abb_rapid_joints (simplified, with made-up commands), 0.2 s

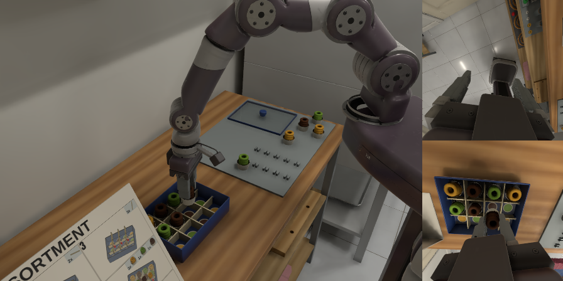R joints 22 46 28 80 0 25 21, 455 -350 100, 0 0 -100, -69 -73 0, 30. L joints 7 24 9 111 0 36 -7, 426 231 267, 0 0 -100, 0 -100 0, 94. Torso joints 808. Base. Camera 682 311 727, -34 -76 -56, -91 40 0
T_ROB_R: MoveAbsJ [22.2,45.6,28.4,80.5,-0.3,25.3,21.5], v10, fine, tool0;
T_ROB_R: g_MoveTo 29.9;
T_ROB_L: MoveAbsJ [6.7,23.9,9.2,111.2,-0.1,35.7,-6.6], v10, fine, tool0;
T_ROB_L: g_MoveTo 94.0;
Set_torso [808.5];
Set_base [0.0,0.0,0.0];

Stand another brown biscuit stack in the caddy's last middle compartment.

T_ROB_R: MoveAbsJ [22.1,47.8,28.8,79.2,-0.4,23.9,21.5], v80, fine, tool0;
T_ROB_R: g_MoveTo 24.2;
Set_base [0.2,0.1,0.0];
